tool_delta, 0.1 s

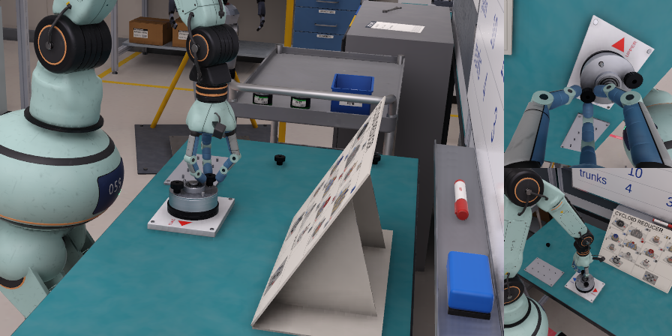R -55 573 1522, 1 100 0, -95 1 30, 23, tips 0 -20 147, 17 9 146, -17 10 147. Base. Camera 656, 2 34 94, 100 -5 0

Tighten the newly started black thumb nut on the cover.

R500500498499500444504t500497500i501501499m498500500 B500500500
